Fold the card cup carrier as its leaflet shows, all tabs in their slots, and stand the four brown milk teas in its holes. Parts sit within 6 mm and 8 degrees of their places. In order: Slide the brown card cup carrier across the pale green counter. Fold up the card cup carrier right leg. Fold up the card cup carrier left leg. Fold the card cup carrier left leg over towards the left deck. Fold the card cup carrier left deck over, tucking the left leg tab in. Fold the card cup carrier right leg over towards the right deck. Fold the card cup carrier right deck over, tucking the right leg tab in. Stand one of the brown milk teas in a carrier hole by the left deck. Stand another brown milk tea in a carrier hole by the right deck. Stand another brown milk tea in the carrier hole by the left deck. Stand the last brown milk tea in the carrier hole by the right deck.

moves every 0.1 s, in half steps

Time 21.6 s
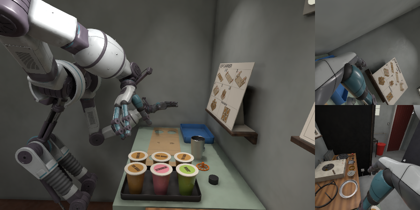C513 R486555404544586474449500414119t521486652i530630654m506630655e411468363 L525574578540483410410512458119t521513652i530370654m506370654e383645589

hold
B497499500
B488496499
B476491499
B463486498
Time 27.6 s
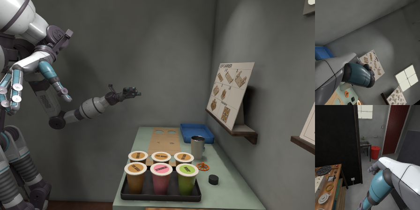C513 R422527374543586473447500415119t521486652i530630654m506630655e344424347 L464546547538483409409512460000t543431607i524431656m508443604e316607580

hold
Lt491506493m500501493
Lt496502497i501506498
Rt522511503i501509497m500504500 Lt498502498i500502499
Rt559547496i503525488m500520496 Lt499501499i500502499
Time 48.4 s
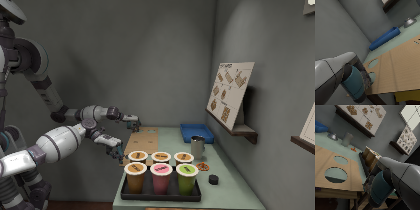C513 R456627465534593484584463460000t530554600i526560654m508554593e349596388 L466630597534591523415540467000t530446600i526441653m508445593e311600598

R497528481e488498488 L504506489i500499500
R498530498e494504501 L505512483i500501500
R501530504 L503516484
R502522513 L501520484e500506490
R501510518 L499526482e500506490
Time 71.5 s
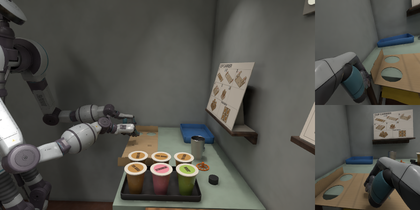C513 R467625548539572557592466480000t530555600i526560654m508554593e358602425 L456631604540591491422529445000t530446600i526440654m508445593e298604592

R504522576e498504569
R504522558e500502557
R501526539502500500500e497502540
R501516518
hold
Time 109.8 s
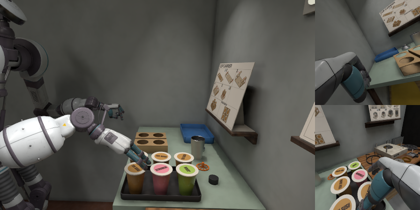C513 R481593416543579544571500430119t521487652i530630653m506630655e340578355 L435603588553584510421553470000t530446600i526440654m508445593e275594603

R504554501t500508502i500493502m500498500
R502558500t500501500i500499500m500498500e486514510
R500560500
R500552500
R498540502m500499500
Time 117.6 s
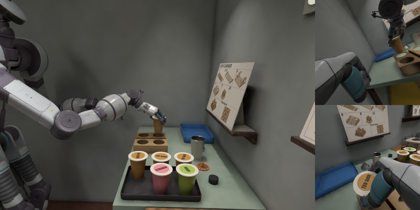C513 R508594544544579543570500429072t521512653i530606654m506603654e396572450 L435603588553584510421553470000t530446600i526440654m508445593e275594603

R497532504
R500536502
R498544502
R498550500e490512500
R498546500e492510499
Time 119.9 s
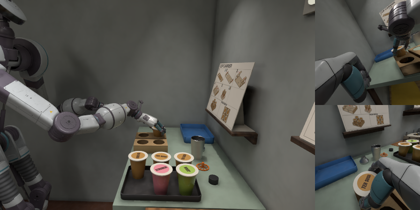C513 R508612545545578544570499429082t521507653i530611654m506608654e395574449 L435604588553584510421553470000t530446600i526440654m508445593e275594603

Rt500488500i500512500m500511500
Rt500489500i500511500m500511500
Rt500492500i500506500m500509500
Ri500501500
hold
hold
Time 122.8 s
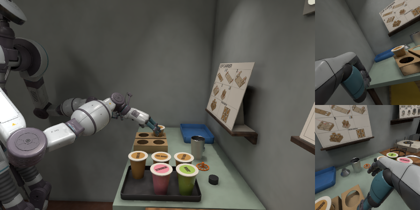C513 R494591493543578545573500431108t521493653i530622654m506622654e385576397 L435604588553584510421553470000t530446600i526440654m508445593e275594603

R474500387500498502500e451488398
R472504387500496502500e450484397
R473504389e447480399
R474502387e445474403
R473506389e442470406
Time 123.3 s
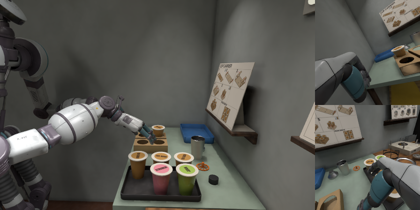C513 R487592465541579546574500433108t521493653i530622654m506622654e372572372 L435603588553584510421553470000t530446600i526440654m508445593e275594603

R476506396e443468412
R478508411
R482504430
R487504447
R492502466
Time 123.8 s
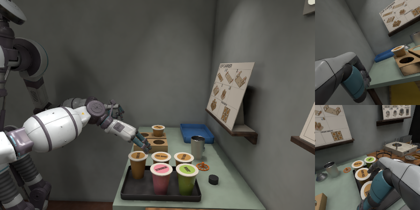C513 R482593444541579546574500433108t521493653i530622654m506622654e360566355 L435604588553584510421553470000t530446600i526440654m508445593e275594603

hold
hold
R502500500
hold
hold
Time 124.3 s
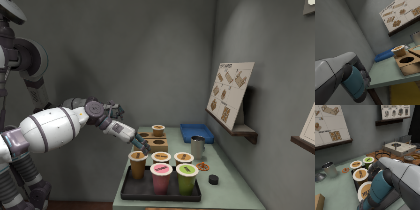C513 R481593442541579546574500433108t521493653i530622654m506622654e359565354 L435604588553584510421553470000t530446600i526440654m508445593e275594603

hold
R502516500
R504534501
R504554503e493512507
R502560500e491514506
R500558500
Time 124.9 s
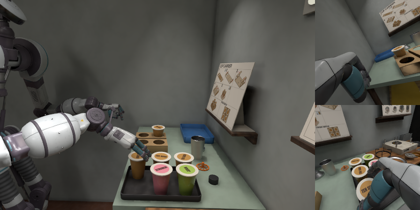C513 R482600443541579546574500433108t521493653i530622654m506622654e357567355 L435603588553584510421553470000t530446600i526440654m508445593e275594603

R498554500
R500538502
R500528500
R500516500
R500510500
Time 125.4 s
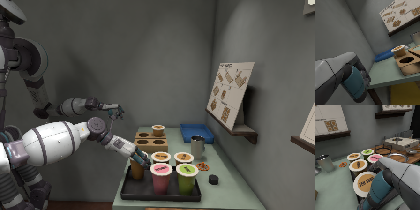C513 R482611443541579546574500433108t521493653i530622654m506622654e355571357 L435603588553584510421553470000t530446600i526440654m508445593e275594603

hold
hold
R500500500
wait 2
Rt500505500i500495500m500496500
Rt500508500i500492500m500493500
Rt500511500i500489500m500490500
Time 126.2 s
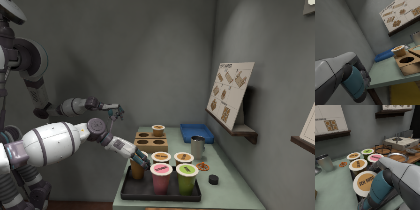C513 R482612443541579546574500433100t521498653i530617654m506619654e355571357 L435604588553584510421553470000t530446600i526440654m508445593e275594603

Rt500511500i500490500m500489500
Rt500511500i500489500m500489500
Rt500511500i500489500m500489500
Rt500505500i500499500m500494500
Rt500504501i500497501m500501500
Rt501511500i500492500m500501499
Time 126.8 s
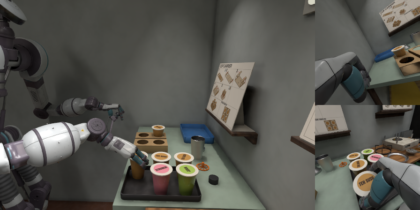C513 R482612443541579546574500433076t521510653i530607655m506605654e355571357 L435604588553584510421553470000t530446600i526440654m508445593e275594603

Rt501516500i499488500m500499500
Rm500497500
Rt501517499i500486500m500495500
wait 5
R500498500
hold
hold
R500492500
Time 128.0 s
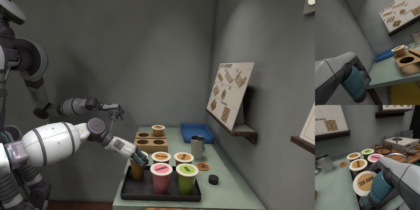C513 R482612443541579546574500433072t521512653i530605654m506604654e355571357 L435604588553584510421553470000t530446600i526440654m508445593e275594603

R500480500
R502458502e514482492
R503434509t503516499e522476492
R511420526
R521426555
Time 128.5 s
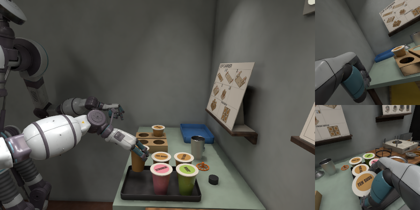C513 R483601445542579546574500433071t520512653i531605655m505603654e359568357 L435603588553584510421554470000t530446600i526440654m508445593e275594603

R532442579
R538462594e570516576
R543478601e570516584
R542486603e567516589
R542490603e562516595
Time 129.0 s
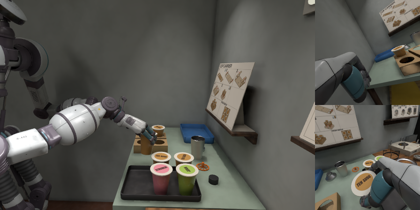C513 R493592467541579546574501433071t521512653i530604655m506603654e375572375 L435604588553584511421553469000t530446600i526440654m508445593e275595603

R540492603e556512596
R540492603t504516499i499488499e554506597
R538496604e550502596
R534500604e545502598
R532500605e541500599
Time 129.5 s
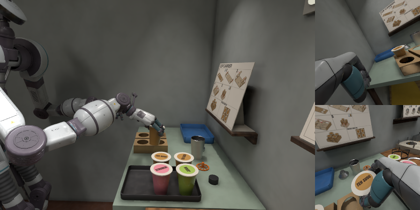C513 R503591493541579546574501433071t522512653i530605655m506602654e389573399 L435604588553584511421553469000t530446600i526440654m508445593e275595603

R527502598e536498592
R521504587e528496580
R512506567e517498562
R505504552e510498547
R501502531e505498529
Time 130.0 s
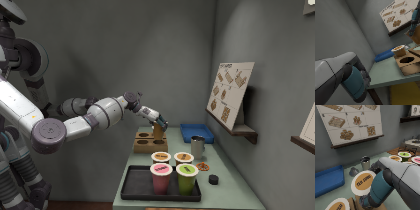C513 R508592513541579546574501433071t522512653i530605655m505602654e395573418 L435604588553584510421553469000t530446600i526440654m508445593e275595603

R498502514e502500513
hold
Rt501516499
hold
hold
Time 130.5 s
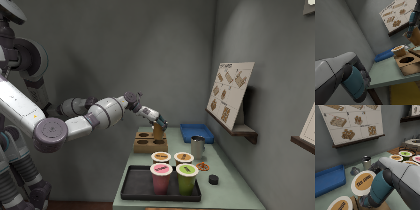C513 R508593515541579546574500433071t521513653i530605655m505602654e396573419 L435604588553584510421553470000t530446600i526440654m508445593e275594603

R500498500
R498502498505500497500
R495508495514500492500
R490516490521500487500
R490516488523502484500
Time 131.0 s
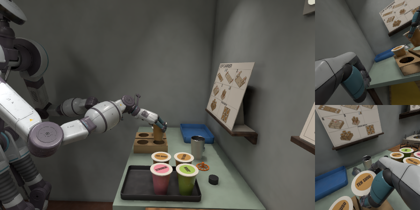C513 R507595514545572553574502433071t521513653i530605655m505602654e392576417 L435604588553584510421553470000t530446600i526440654m508445593e275594603

R493520493519500487500
R496530497e480518488
R500540498e488512498
R498550500e487512502
R498550502e487514506
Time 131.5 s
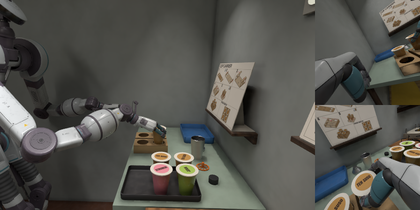C513 R507605514548567557574503433071t521513653i530605655m505602654e386581414 L435604588553584510421553470000t530446600i526440654m508445593e275594603

R498542500e489510506
R498534500e491510504
R498526498e493506503
R500518500e495506503
R500508500e498502502
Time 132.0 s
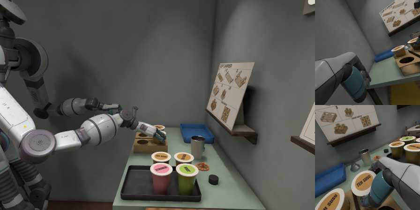C513 R507612514548566557574503433071t521513653i530605655m505602654e384584415 L435604588553584510421553470000t530446600i526440654m508445593e275594603

R500504500e500502502
R498502498
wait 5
R498496500
hold
hold
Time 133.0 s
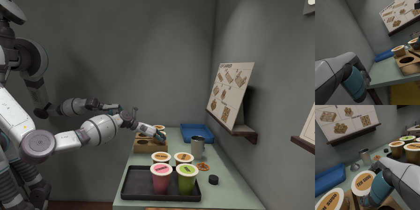C513 R507613514548567557574503433071t521513653i530605655m505603654e384584416 L435604588553584510421553470000t530446600i526440654m508445593e275594603

hold
R500498500t502508500i500494500m500499500
Rt499500500i500499500m500499500
Rt500499500i500501500m500501500
hold
Rt501500500i500501500m500502500
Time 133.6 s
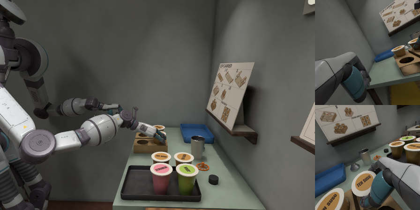C513 R507612514548566557574503433074t520511653i530607655m505604654e384584416 L435604588553584510421553470000t530446600i526440654m508445593e275594603

Rt501499500i500501500
Rt501495500i500505500m500505500
Rt501491500i500509500m500508500
Rt501490500i500512500m500511500
Rt500489500i500511500m501511500
